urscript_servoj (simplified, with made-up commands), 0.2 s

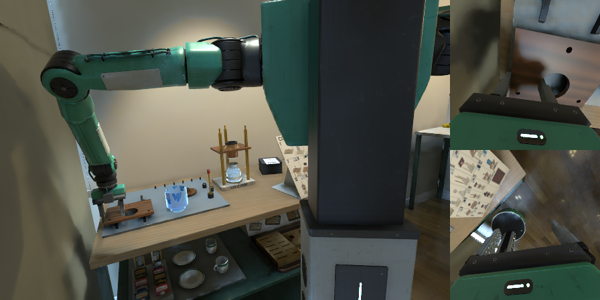R joints 123 69 -107 115 -73 98 -134, 480 -366 472, 0 0 -100, 0 -100 0, 110. L joints 83 107 -136 87 97 -38 7, 163 751 41, -1 0 -100, 51 -86 -1, 57. Torso joints 742. Base. Camera -578 164 461, 96 17 -22, 16 -98 -7
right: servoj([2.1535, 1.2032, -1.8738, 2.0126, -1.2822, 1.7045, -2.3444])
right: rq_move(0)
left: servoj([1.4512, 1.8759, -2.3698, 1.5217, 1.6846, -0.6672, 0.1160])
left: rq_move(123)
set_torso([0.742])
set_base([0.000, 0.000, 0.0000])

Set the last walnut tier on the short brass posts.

right: servoj([2.1528, 1.2047, -1.8744, 2.0136, -1.2831, 1.7035, -2.3448])
left: servoj([1.4020, 1.9353, -2.2094, 1.5928, 1.6312, -0.7769, 0.1523])
left: rq_move(146)
set_base([0.000, 0.000, -0.0001])
